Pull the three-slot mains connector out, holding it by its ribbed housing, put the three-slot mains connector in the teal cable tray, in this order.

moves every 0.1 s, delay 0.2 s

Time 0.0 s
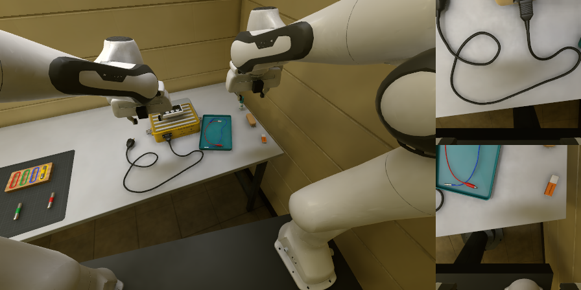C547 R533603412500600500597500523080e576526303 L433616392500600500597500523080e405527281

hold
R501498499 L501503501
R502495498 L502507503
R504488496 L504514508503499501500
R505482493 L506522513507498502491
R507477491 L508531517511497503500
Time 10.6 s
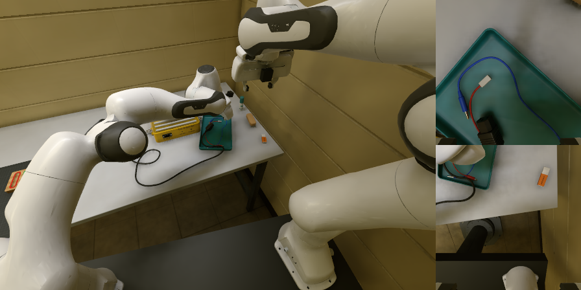C547 R537590407500600500597500523080e579527295 L502654453519596521565504424080e429592341

L500494501
hold
hold
hold
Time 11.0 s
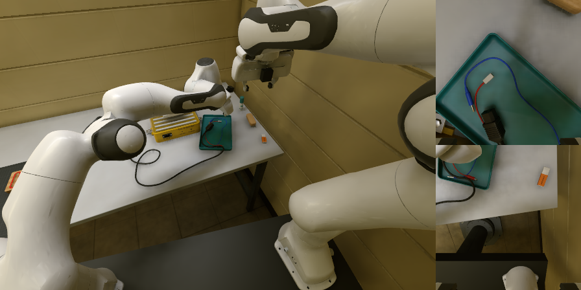C547 R537590407500600500597500523080e579527295 L502649453519596520564503423080e429589341

hold
hold
hold
hold
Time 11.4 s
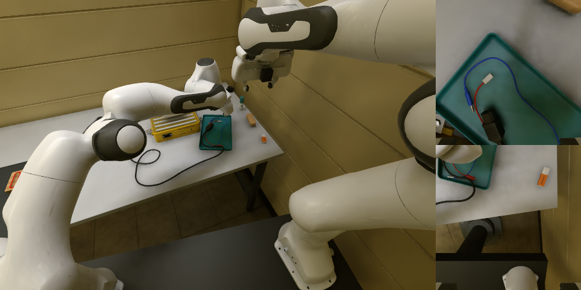C547 R537590407500600500597500523080e579527295 L502649453519596520564503423080e429590341

hold
hold
hold
hold
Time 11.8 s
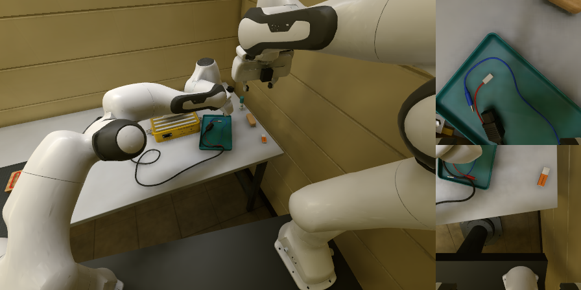C547 R537590407500600500597500523080e579527295 L502649453519596520564503423080e429590341

hold
hold
hold
hold
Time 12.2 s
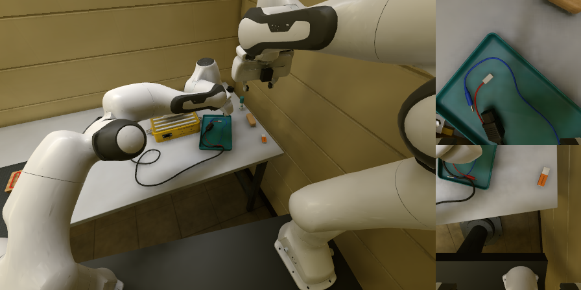C547 R537590407500600500597500523080e579527295 L502649453519596520564503423080e429590341

hold
hold
hold
hold
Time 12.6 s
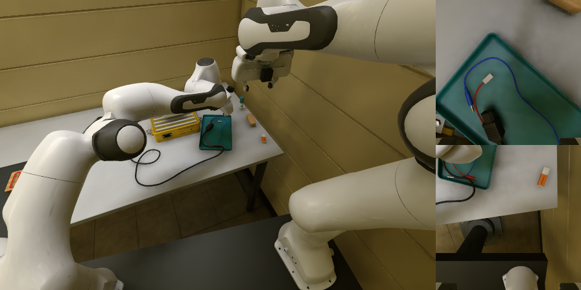C547 R537590407500600500597500523080e579527295 L502649453519596520564503423080e429590341

hold
hold
hold
hold
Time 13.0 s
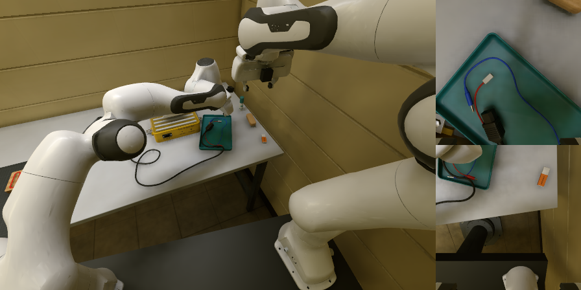C547 R537590407500600500597500523080e579527295 L502649453519596520564503423080e429590341

done
